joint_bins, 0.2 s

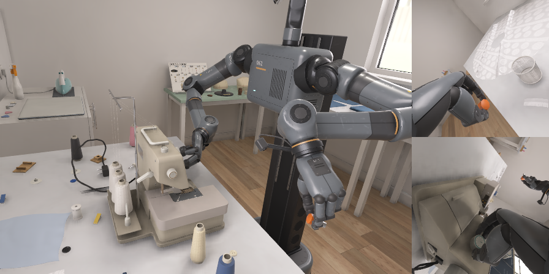R joints 37 49 -83 111 -47 -40 19, 520 7 872, 97 -5 -24, 2 99 -11, 29, tips 14 22 123, 25 67 125, 6 67 124, -14 43 56. L joints -13 82 -1 128 40 -105 100, 406 499 950, -17 10 -98, -30 -95 -5, 9, tips 15 -25 124, 24 -57 124, 6 -46 63, -14 -43 56. Torso joints 645. Base. Camera 850 768 1312, -47 -79 -38, -87 49 6

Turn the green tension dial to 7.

128 128 128 128 128 128 128 95 128 124 128 129 132 128 128 132 128 128 128 130 128 128 128 128 128 128 128 0 128 128 128 128 128 128 128 128 128 128 128 128 128 128 128 128
